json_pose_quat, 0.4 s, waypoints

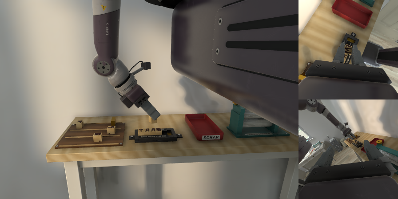R 289 -180 1045, 45 89 -7, 83 -45 -33, 94. L 461 176 889, 12 -63 -77, -98 -20 2, 25. Base. Camera -119 276 1119, 95 -14 -29, -15 -99 -1
{"right": {"position": [0.289, -0.180, 1.045], "rotation": [0.450, -0.679, -0.273, -0.513], "gripper": 0.094}, "left": {"position": [0.461, 0.176, 0.889], "rotation": [0.219, 0.731, -0.593, 0.257], "gripper": 0.025}, "base": [0.000, 0.000, 0.000]}

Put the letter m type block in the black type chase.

{"right": {"rotation": [0.449, -0.679, -0.273, -0.513]}, "left": {"position": [0.459, 0.132, 0.864], "rotation": [0.253, 0.648, -0.682, 0.226], "gripper": 0.000}}
